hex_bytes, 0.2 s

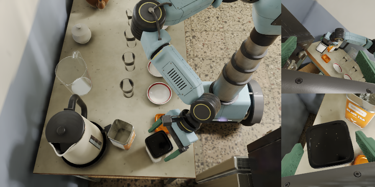R 36 714 161, -58 76 -30, -46 -1 89, 96. L 582 478 285, -90 7 -44, -43 -40 81, 110. Camera 1711, -4 90 44, 100 4 0

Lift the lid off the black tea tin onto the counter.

8007FF8008007F88007C9800800800800800800000
